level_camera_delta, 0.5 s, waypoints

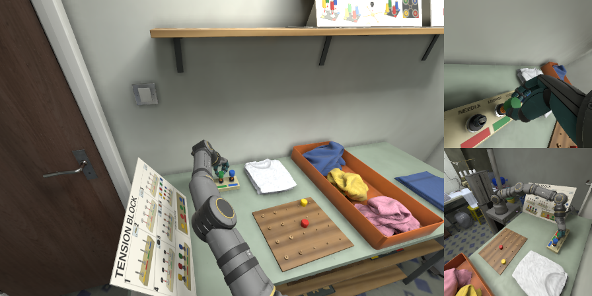R -6 590 667, 0 100 0, 74 0 68, 21, tips 12 23 105, 20 55 105, 6 56 106. Base. Camera 1482, 0 56 83, 100 0 0

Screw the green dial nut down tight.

R500500499500511499485t501508498i500496499m500496498 B500500500
